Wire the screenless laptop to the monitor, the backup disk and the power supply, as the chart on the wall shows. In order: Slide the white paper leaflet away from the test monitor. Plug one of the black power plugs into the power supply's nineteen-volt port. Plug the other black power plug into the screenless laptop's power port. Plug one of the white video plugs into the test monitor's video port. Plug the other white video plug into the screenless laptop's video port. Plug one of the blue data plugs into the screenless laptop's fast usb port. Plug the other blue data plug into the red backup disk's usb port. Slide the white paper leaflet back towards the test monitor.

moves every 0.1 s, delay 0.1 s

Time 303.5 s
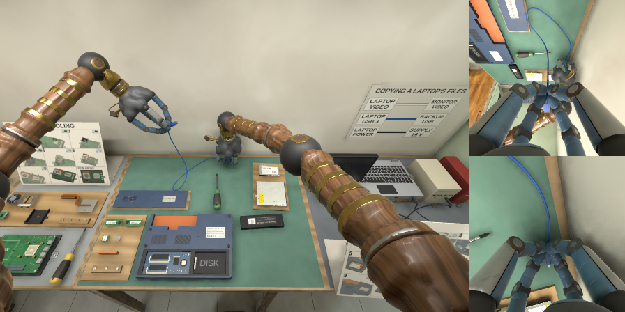C547 R495710440503599513586491550007t500488675i509500674m503514677r487497676e545602347 L434632412557582500441540570008t500513679i513500679m501486679r487500679e362596315

R502498496
R503497495
Lm489519489
hold
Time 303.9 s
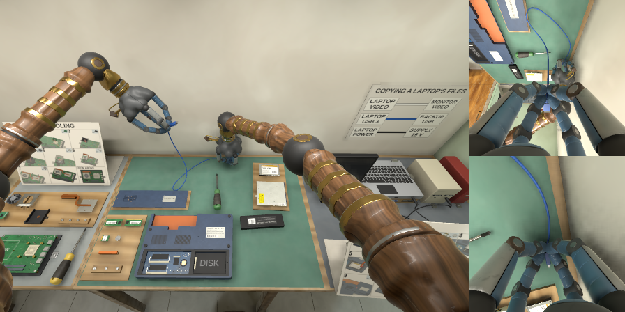C547 R495710439503599513586491550007t500488675i509499674m503514677r487497676e547602347 L434632412557582500441540570007t500513679i513500679m500487679r487500679e362596314

hold
hold
R501494494 L502494497m490519488
R501489490e508491505 L502489496
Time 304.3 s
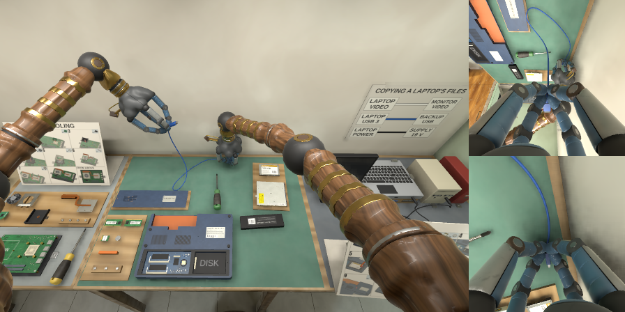C547 R495710439503599513586491550007t500488675i509499674m503514677r487497676e547602347 L434632412557582500441540570007t500513679i513500679m500487679r486500679e362596314

R502484486e516487507 L503484495r514486491
R501480483e519489506 L503480494r515486491
R501479483 L503479494
R501477484499498500500 L502479494
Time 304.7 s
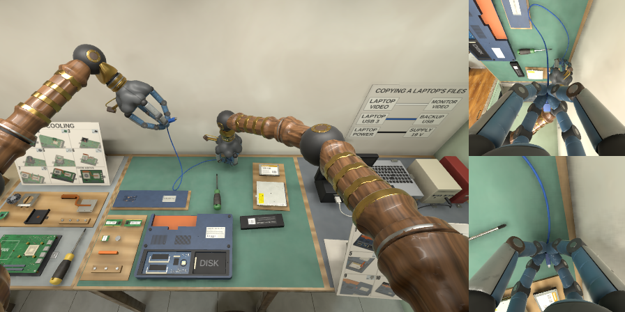C547 R495703433503599514586491550007t500488675i509500674m503514677r487497676e558596350 L435625411557582501441540570007t500513679i513500679m500487679r486500679e361593314

R502467484499490499500 L502480494
R504455484499480499500 L502480494e499489502
R505447485499473498500e523469505 L504480492
R505443486498470498500e520468503 L505480491
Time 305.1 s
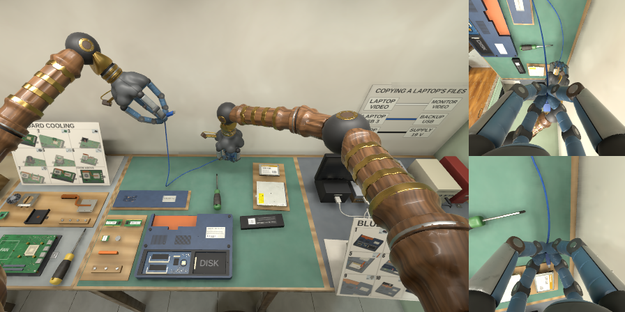C547 R496687426502599514574489566007t500488675i509500674m503514677r487497676e570588352 L436617408557582501441540570007t500513679i513500679m500487679r486500679e360589314

R505441487498470498500e516468503 L505482489r516486491
R505442488499470498500e516470501 L505484488500499500500m490519487
R504442488499469497500e514471499 L506487487498496503500r516486490
R504441488499469497500e513470498 L507489487496492506500m490520487
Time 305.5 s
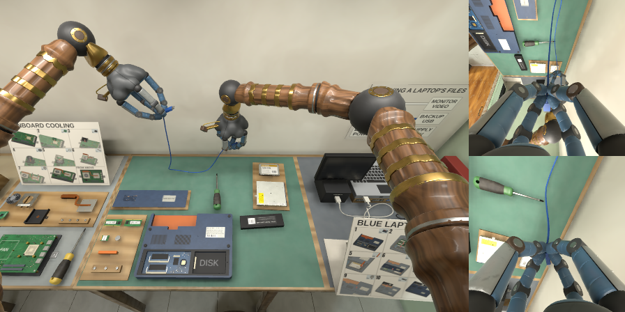C547 R497662421499599514537487592007t500488675i509500674m503514677r487497676e582572353 L437609404556583501439540569007t500513679i513500679m500487679r487500679e358586313

R505441487499469498500e512469497 L509491487496490507500
R505441488500469498500e511469496 L510493486496489507500
R504442487500469498500e509475496 L509496485496489507500m489520487
R506440487500469498500e510475495 L509494485497489507500
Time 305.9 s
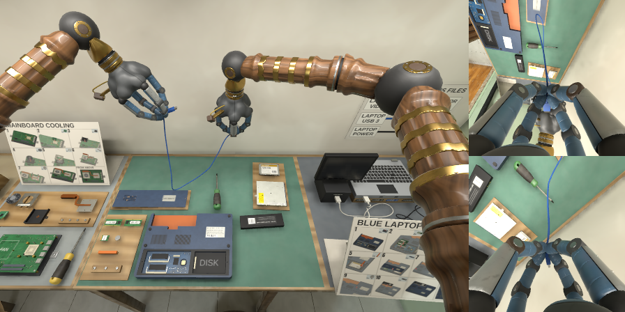C547 R499637416496599514491486599007t500488675i509500674m503514677r487497676e589557351 L440607399546589504425537556007t500513679i513500679m500487679r487500679e356580312

R511445483501467497500e514476493 L510497483497489506500
R520451480501466497500e521478490 L510497483497489506500r516485490
R532464475501468498500e534485485 L511497483497489506500
R543477470501469498500e545494480 L512497483497489507500
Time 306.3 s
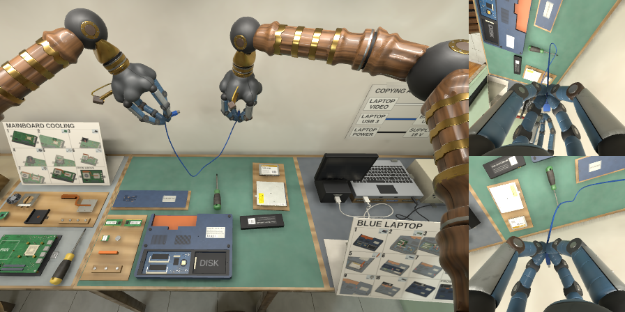C547 R505616408494599513445485582007t500488675i509500674m503514677r487497676e599546347 L444606393537593507414531540007t500513679i513500679m500487679r487500679e354574311

R549485468501470498500e549499476 L512497483498489507500m489521487
R550488467501471498500e548500473 L512497483498489506500
R549489467501472498500e546502471 L510497483498488506500
R548490468502472498500e545503468 L509497484499488506500
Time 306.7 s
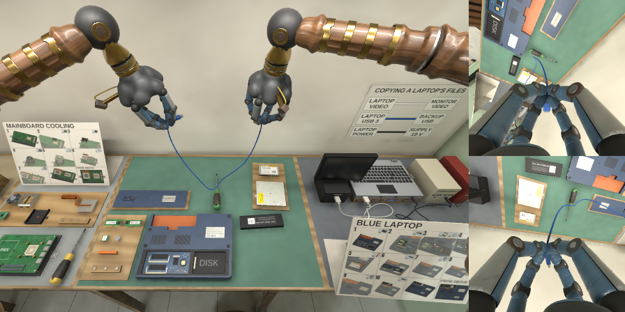C547 R525609395491599513414485550007t500488675i509500674m503514677r487497676e620543336 L447605386526596510405523523007t500513679i513500679m500487679r487500679e354567312

R548490468502472498500e543505466 L509498484499488506500
R547490468501473498500e540507465 L509498483499489506500
R540491473501477498500e532506469 L508498486499491505500m489521486r516485489
R530493480501483498500 L506498490500493504500
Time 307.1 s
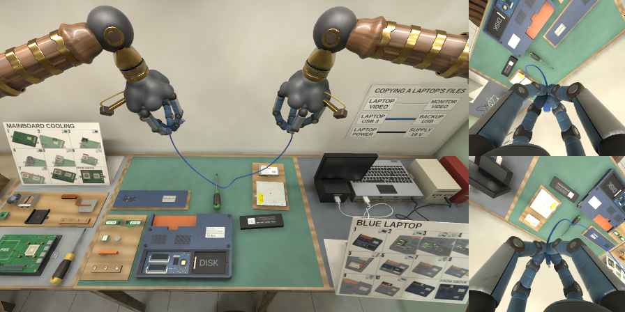C547 R546606382488598513402487511007t500488675i509500674m503514677r487497676e641544320 L451605380515598512401515505007t500513679i513500679m500487679r487500679e355560314

R515496490500491499500 L503499495500496502500
R504499497 Lm488521486
hold
hold
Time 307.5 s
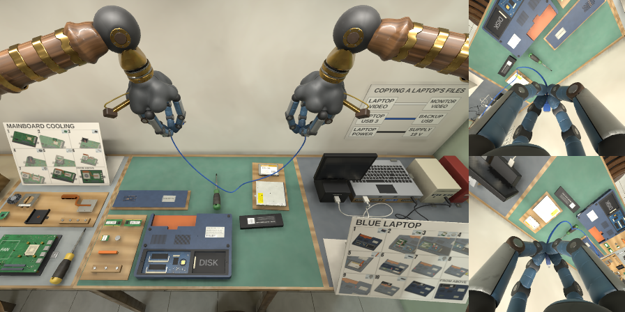C547 R551605378488598512401488499007t500488675i509500674m503514677r487497676e647546313 L452605378512598513401512500007t500513679i513500679m500487679r487500679e356557315

hold
Lm488522486
R500499499 L501498497
R500499500500499500500 L501498497
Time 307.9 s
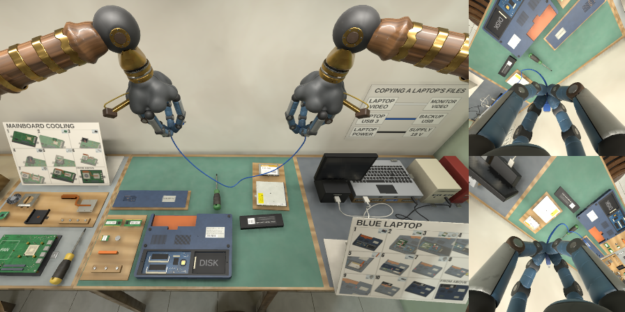C547 R551604378488599512401488500007t500488675i509500674m503514677r487497676e647546313 L452605378512598513401512500007t500513679i513500679m500487679r487500679e356557315

hold
hold
hold
hold
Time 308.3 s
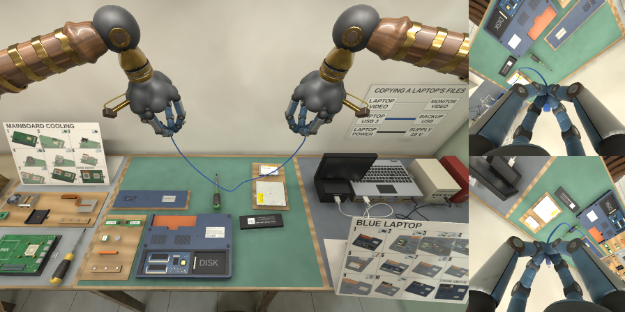C547 R551604378488599512401488499007t500488675i509500674m503514677r487497676e647546313 L452604378512598513401512500007t500513679i513500679m500487679r487500679e356557315

Lr517484489
hold
hold
hold
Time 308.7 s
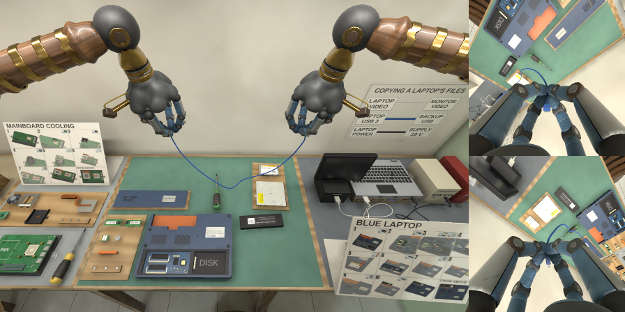C547 R551604378488599512401488499007t500488675i509500674m503514677r487497676e647546313 L452604378512598513401512500007t500513679i513500679m500487679r487500679e356557315

hold
hold
hold
hold
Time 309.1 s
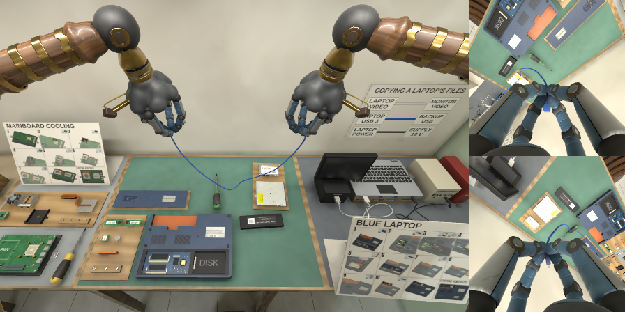C547 R551604378488599512401488499007t500488675i509500674m503514677r487497676e647546313 L452604378512598513401512500007t500513679i513500679m500487679r487500679e356557315

hold
hold
hold
hold
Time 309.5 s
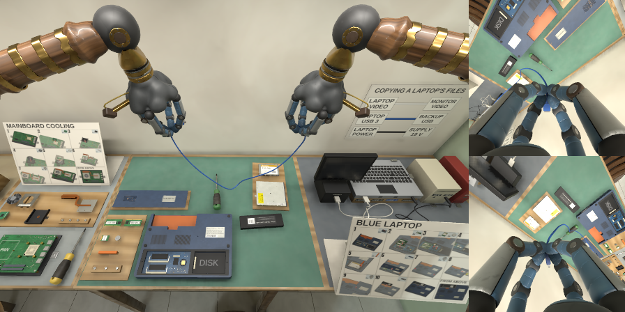C547 R551604378488599512401488499007t500488675i509500674m503514677r487497676e647546313 L452604378512598513401512500007t500513679i513500679m500487679r487500679e356557315

hold
hold
Lm488523486
Lm488523485r517484488
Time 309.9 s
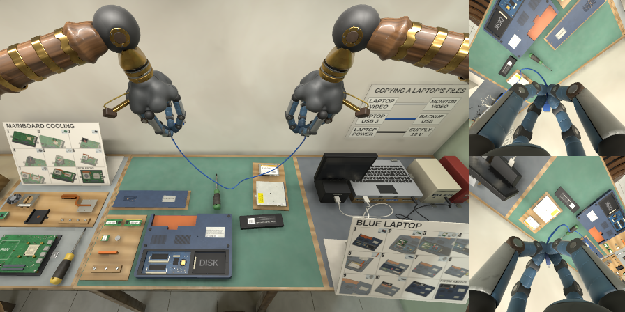C547 R551604378488599512401488499007t500488675i509500674m503514677r487497676e647546313 L452604378512598513401512500007t500513679i513500679m500487679r487500679e356557315

hold
Lr518483488
hold
hold
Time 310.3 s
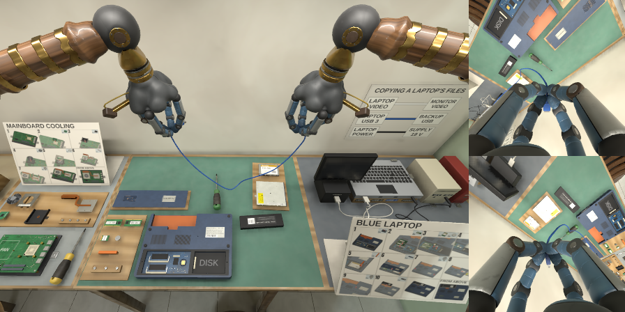C547 R551604378488599512401488499007t500488675i509500674m503514677r487497676e647546313 L452604378512598513401512500007t500513679i513500679m500487679r487500679e356557315

hold
hold
hold
B500499500
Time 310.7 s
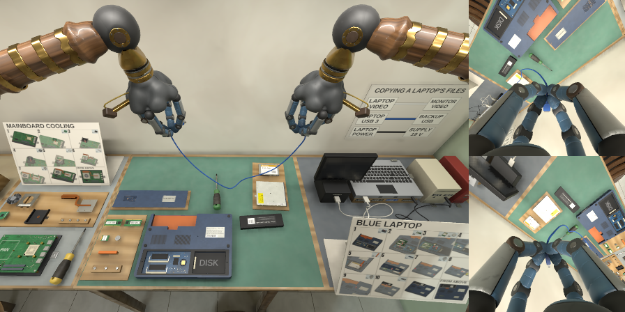C547 R551604378488599512401488499007t500488675i509500674m503514677r487497676e647546313 L452604378512598513401512500007t500513679i513500679m500487679r487500679e356557315

B500497499
Lr519483488 B501495498
Lm487522485 B501494497
B501493496
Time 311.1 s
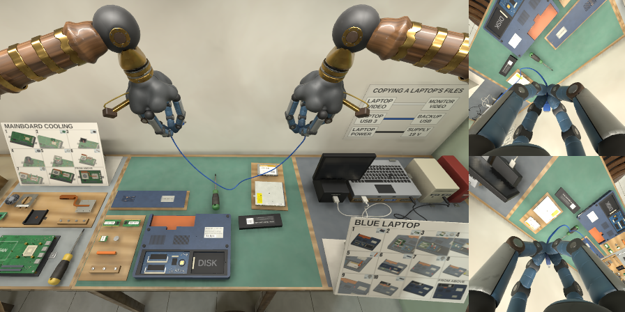C547 R551604378488599512401488499007t500488675i509500674m503514677r487497676e647546313 L452604378512598513401512500007t500513679i513500679m500487679r487500679e356557315

B501491496
B501490496
Lr519483487 B501490495
Lm487523484 B502491495
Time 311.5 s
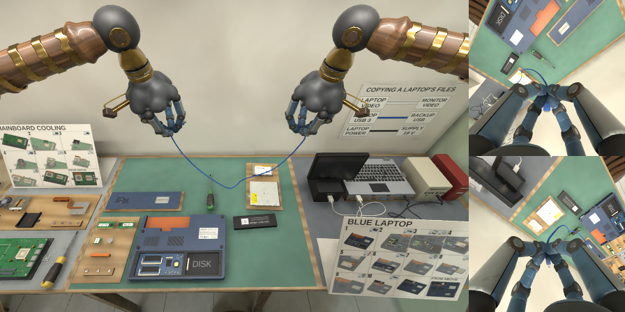C547 R551604378488599512401488499007t500488675i509500674m503514677r487497676e646546313 L452604378512598513401512500007t500513679i513500679m500487679r487500679e356557315

B502490495
B501490496
B501491496
B501492496
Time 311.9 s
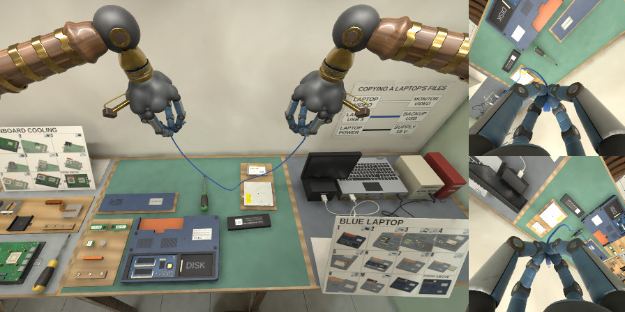C547 R551605378488599512401488499007t500488675i509500674m503514677r487497676e646546313 L452605378512598513401512500007t500513679i513500679m500487679r487500679e356557315

B501492496
B501494497
B501495498
B500497498
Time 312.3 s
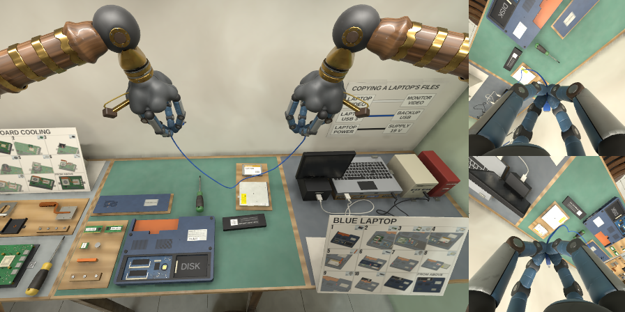C547 R551604378488599512401488499007t500488675i509500674m503514677r487497676e646546313 L452604378512598513401512500007t500513679i513500679m500487679r487500679e356557315

hold
Lm487522484 B500496498
Lr520483486 B502488495
B503477490
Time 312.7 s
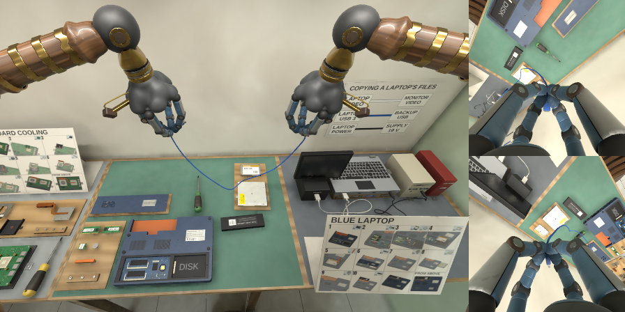C547 R552604378488599512401488499007t500488675i509500674m503514677r487497676e647546314 L452605378512598513401512500007t500513679i513500679m500487679r487500679e357557315

B504466484
L508499499 B505455479
B506448475
B506443473
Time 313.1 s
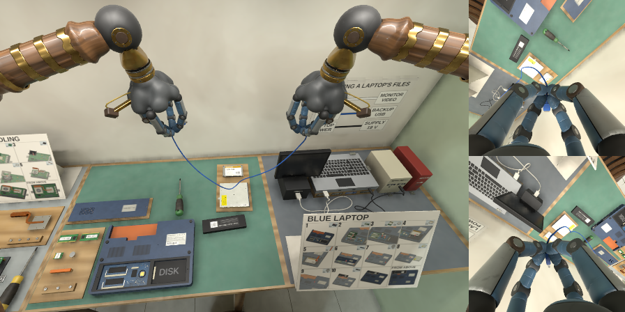C547 R553605378488599512401488499007t500488675i509500674m503514677r487497676e645546314 L453605378512598513401512501007t500513679i513500679m500487679r487500679e355557314

B506440472
Lm486523485 B506440472
B506442473
Lr519482487 B506447474
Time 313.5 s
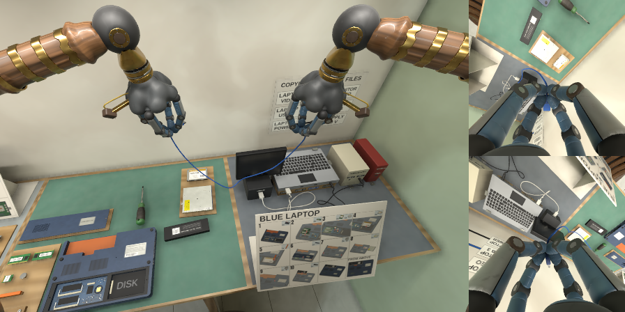C547 R551605378488599512401488499007t500488675i509500674m503514677r487497676e642546314 L452605377512598513401512500007t500513679i513500679m500487679r487500679e352557313

B505453477
B504461481
B504471487
B502483492
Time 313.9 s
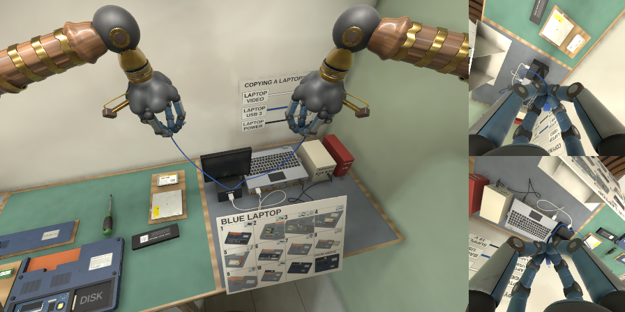C547 R551605378487598512401487499007t500488675i509500674m503514677r487497676e643546313 L451604377511599513401511500007t500513679i513500679m500487679r487500679e352557314

hold
hold
hold
hold
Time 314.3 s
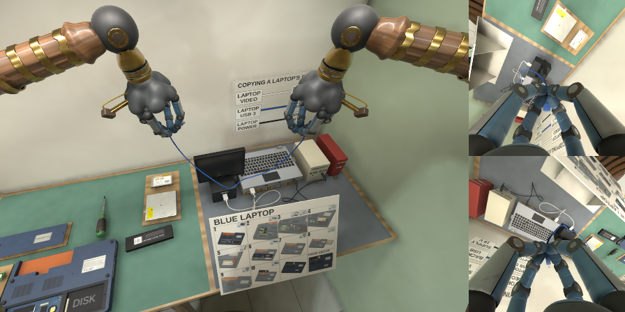C547 R551604378488599512401488499007t500488675i509500674m503514677r487497676e647546314 L451605377512598513401512500007t500513679i513500679m500487679r487500679e356557315

hold
Lm486524484
Lr520483486
hold
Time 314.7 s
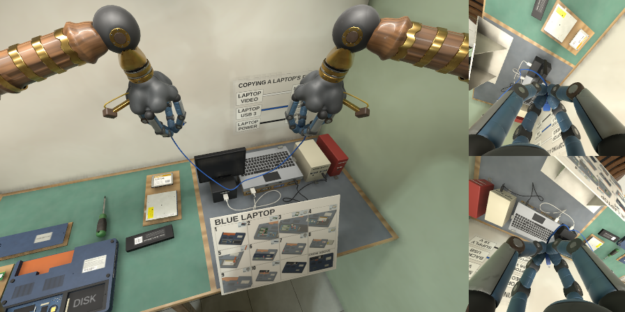C547 R551605378488599512401488499007t500488675i509500674m503514677r487497676e646546313 L452605378512598513401512500007t500513679i513500679m500487679r487500679e356557315

hold
hold
hold
Lm485525484
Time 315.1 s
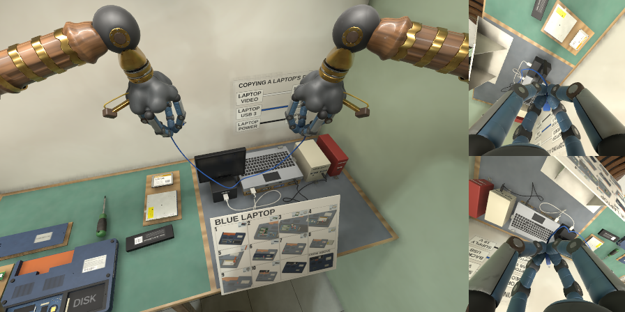C547 R551604378488599512401488499007t500488675i509500674m503514677r487497676e647546313 L452605378512598513401512500007t500513679i513500679m500487679r487500679e357557315

hold
hold
hold
hold
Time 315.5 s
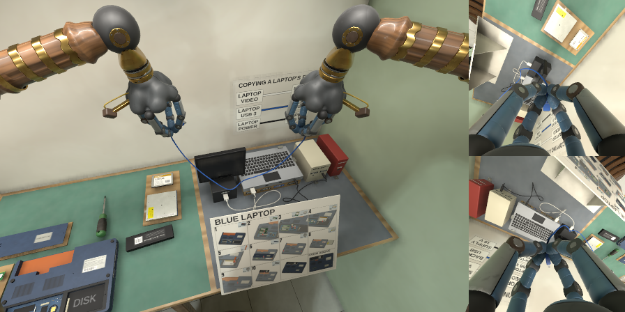C547 R551605378488599512401488499007t500488675i509500674m503514677r487497676e647546313 L452605378512598513401512500007t500513679i513500679m500487679r487500679e356557315

hold
hold
hold
R509499507 L512506500499497500500
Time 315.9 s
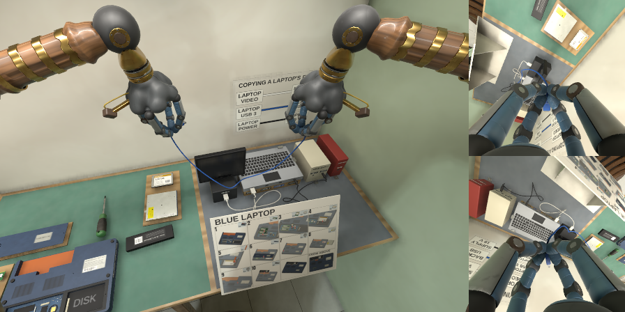C547 R551604378488599512401488499007t500488675i509500674m503514677r487497676e647546313 L452605378512598513401512500007t500513679i513500679m500487679r487500679e356557315

R519499516 L526514501498493500500m485524483
R530500525 L541522502498489500500
R537501530e503506497 L550527503497486500500e536505535
R540500533e502504498 L553529503497485500500e542504536
